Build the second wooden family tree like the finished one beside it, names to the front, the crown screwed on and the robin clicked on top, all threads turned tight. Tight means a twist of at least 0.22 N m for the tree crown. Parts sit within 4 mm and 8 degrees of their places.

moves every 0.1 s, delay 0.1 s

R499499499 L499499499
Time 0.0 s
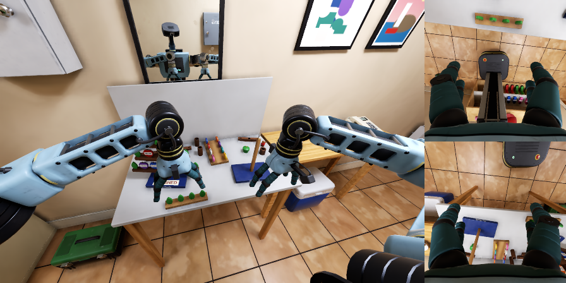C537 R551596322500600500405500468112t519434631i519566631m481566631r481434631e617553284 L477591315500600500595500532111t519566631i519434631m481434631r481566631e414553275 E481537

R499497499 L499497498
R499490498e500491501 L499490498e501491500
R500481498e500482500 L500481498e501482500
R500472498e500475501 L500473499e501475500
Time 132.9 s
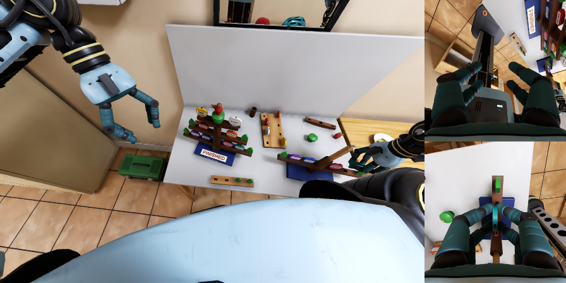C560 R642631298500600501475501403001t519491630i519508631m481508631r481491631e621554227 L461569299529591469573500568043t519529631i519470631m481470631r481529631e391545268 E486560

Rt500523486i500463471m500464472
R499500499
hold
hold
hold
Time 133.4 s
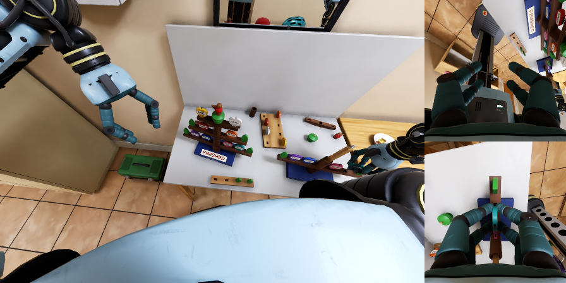C560 R642632298500600501475500403001t519491630i519508631m481508631r481491631e621554227 L461569299529591469573500568043t519529631i519470631m481470631r481529631e391545268 E486560

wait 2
R500502499
R500505499
R501508499
R500510498
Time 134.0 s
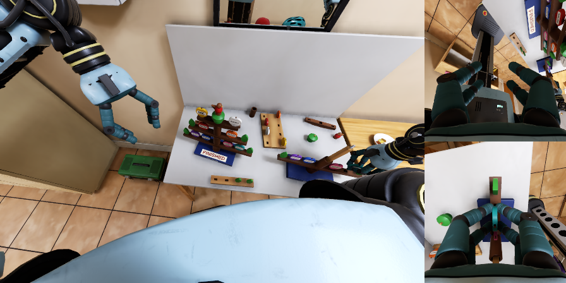C560 R642633298500600501475500403001t519491630i519508631m481508631r481491631e622554227 L461569299529591469573500568043t519529631i519470631m481470631r481529631e391545268 E486560

R500510498
R499510499
R499507499
R499505499
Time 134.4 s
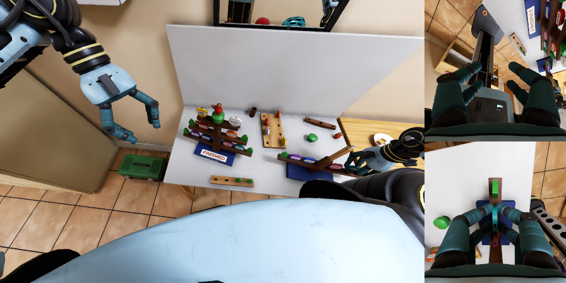C560 R642637298500600500475500403001t519491630i519508631m481508631r481491631e622554229 L461569299529591469573500568043t519529631i519470631m481470631r481529631e391545268 E486560

hold
hold
hold
hold
hold
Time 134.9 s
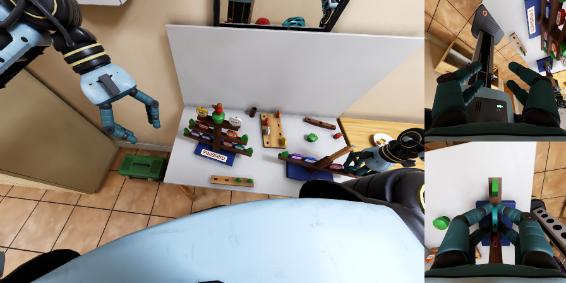C560 R642637298500600501475501403001t519491630i519508631m481508631r481491631e622554229 L461569299529591469573500568043t519529631i519470631m481470631r481529631e391545269 E486560

hold
R500500499
R500498499
R499494499
R499490499
R499487499
R499487498e498501495
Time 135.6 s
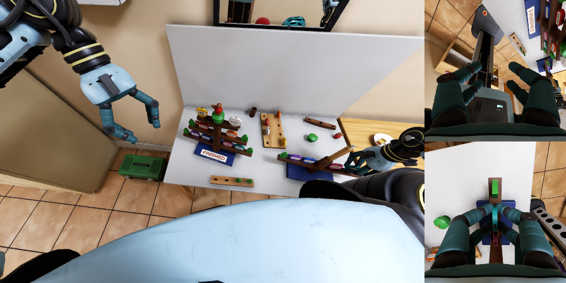C560 R642635298500600501475501403001t519491630i519508631m481508631r481491631e622553228 L461569299529591469573500568043t519529631i519470631m481470631r481529631e391545268 E486560

R499489498
R499492499
hold
hold
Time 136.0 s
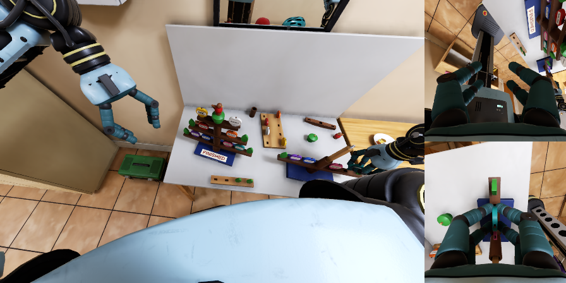C560 R642632298500600501475501403001t519491630i519508631m481508631r481491631e621554227 L461569299529591469573500568043t519529631i519470631m481470631r481529631e391545268 E486560

hold
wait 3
R500502499
R500505499
R500508499
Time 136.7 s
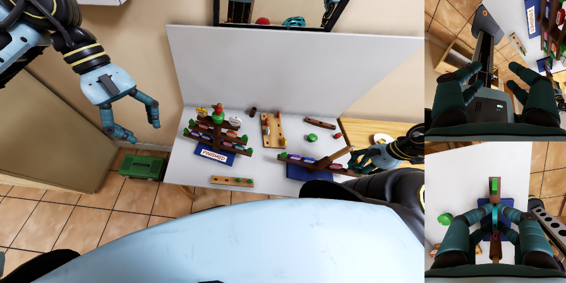C560 R642632298500600501475500403001t519491630i519508631m481508631r481491631e622554227 L461569299529591469573500568043t519529631i519470631m481470631r481529631e391545268 E486560

R499510499
R499510499
R499509498t500523487r500536473
R500507498
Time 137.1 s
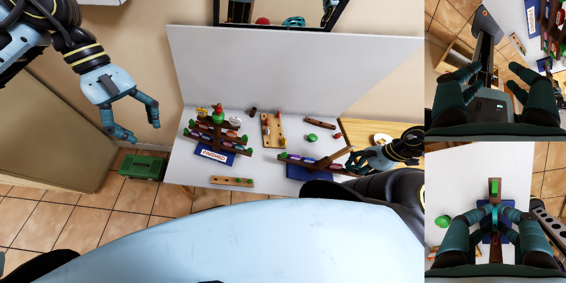C560 R642636298500600500475500403001t519491630i519508631m481508631r481491631e622554228 L461569299529591469573500568043t519529631i519470631m481470631r481529631e391545268 E486560

R500505499
hold
R499500499
hold
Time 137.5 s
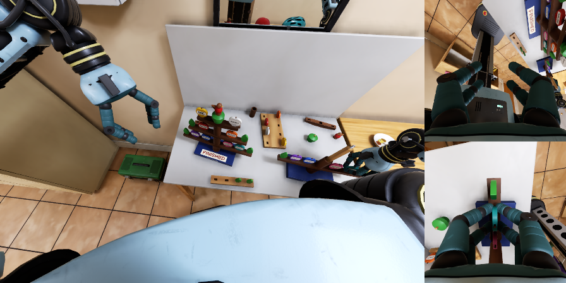C560 R642638298500600501475500403001t519491630i519508631m481508631r481491631e622554229 L461569299529591469573500568043t519529631i519470631m481470631r481529631e391545268 E486560

hold
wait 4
R499500499
R499501498
hold
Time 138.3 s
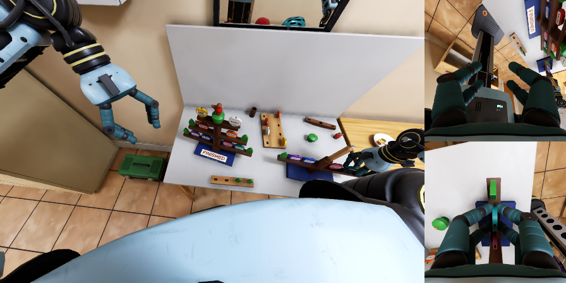C560 R642638297500600501475501403001t519491630i519508631m481508631r481491631e622554229 L461569299529591469573500568043t519529631i519470631m481470631r481529631e391545268 E486560

R499500497t500518491i500470480m500471480r500529481
R499500498t500506498i500489495m500489495r500511495
Rt500499500i500501500m500501500r500499500
Rt500497500i500503500m500503500r500497500
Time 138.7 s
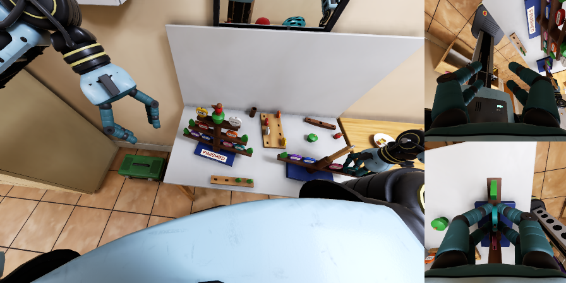C560 R642639297500600501475501403004t519489631i519509631m481509631r481489631e622554229 L461569299529591469573500568043t519529631i519470631m481470631r481529631e391545268 E486560

Rt500495500i500505500m500505500r500495500
Rt500493500i500509500m500508500r500494500
Rt500495500i500507500
Rt500498500m500504500
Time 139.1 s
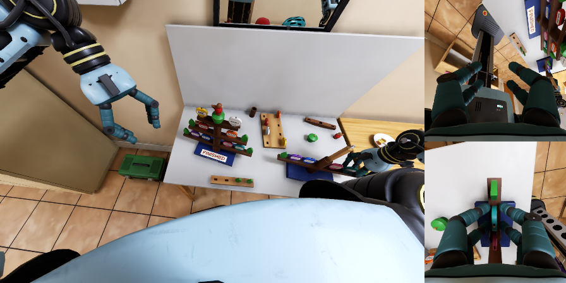C560 R642639297500600501475500403018t519483631i519517632m481516631r481483631e622554228 L461569299529591469573500568043t519529631i519470631m481470631r481529631e391545268 E486560

Ri500501500
R500495499
R499490499
R499481499e498500495
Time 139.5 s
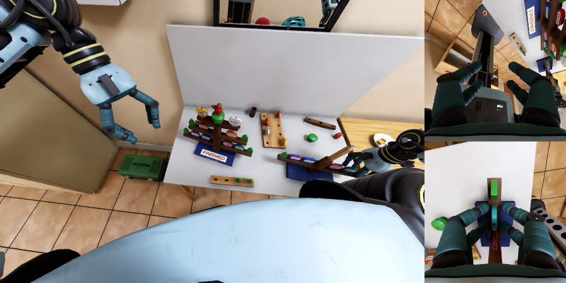C560 R642638297500600501475501403019t519482631i519518632m481518631r481482631e622554228 L461569299529591469573500568043t519529631i519470631m481470631r481529631e391545268 E486560

R498475501t500494501i500506500m500506500r500494500
R495471509500498501500t500489501i500510500m500511500r500490500
R492472518500497502500t500491500
R487477532500496504500
